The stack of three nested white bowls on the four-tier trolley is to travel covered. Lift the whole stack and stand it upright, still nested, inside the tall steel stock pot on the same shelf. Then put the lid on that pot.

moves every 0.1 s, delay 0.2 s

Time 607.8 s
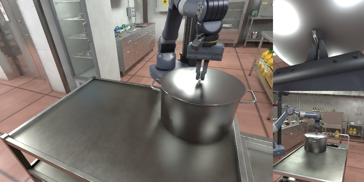C531 R559567379500600500408500540008e553499463

R500500501
hold
hold
R500498501500500500530
R500491501
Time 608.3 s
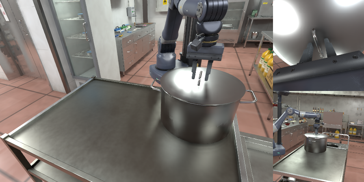C531 R559567379500600500408500540035e553499463

R500483502
R500472505
R499464510
R498464518
R498471524
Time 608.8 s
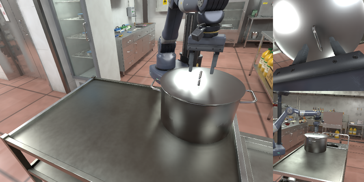C531 R559556381500600500408500540065e553497466

R499479523
R499488517
R499494510
hold
hold
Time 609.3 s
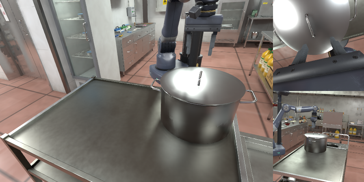C531 R559546390500600500408500540065e553491475

hold
hold
hold
hold
hold
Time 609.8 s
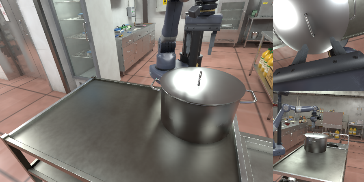C531 R559546390500600500408500540065e553491475

hold
hold
hold
hold
hold
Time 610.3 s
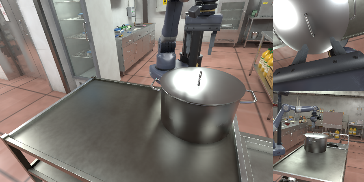C531 R559546390500600500408500540065e553491475

done
